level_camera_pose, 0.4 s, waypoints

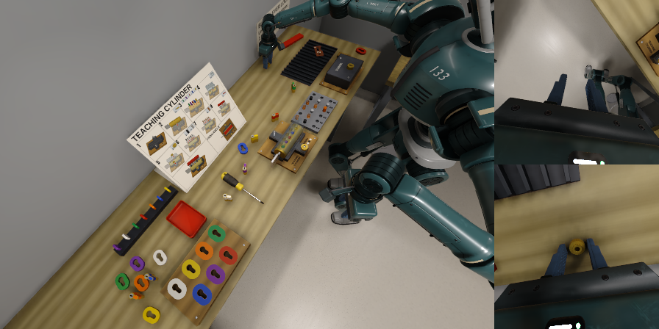R 54 808 1032, -1 100 -1, -53 -1 -85, 38. L 223 601 179, 0 100 0, 7 0 100, 36. Base. Camera 823, -6 88 47, 100 7 0
R514702508499600499447499415038 L556650295500600500507500600036 B500500500

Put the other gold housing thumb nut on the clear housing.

R514703508499600499447499415000
